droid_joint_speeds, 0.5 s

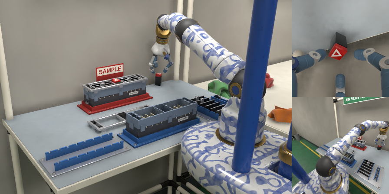R joints 3 64 -40 41 39 68 -69, 729 -195 88, 24 -7 -97, 75 64 13, 54, tips 0 -36 146, 30 17 147, -30 17 147. Torso joints 525. Base. Camera -511 832 563, 74 -57 -37, -60 -80 2

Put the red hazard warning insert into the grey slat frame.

[-0.01, 0.04, 0.03, 0.08, 0.01, -0.12, -0.03, 0.62, 0.000, 0.000, 0.000, 0.000, 0.000, 0.000, 0.000, 0.000, 0.000, 0.000, 0.000, 0.000, 0.000]
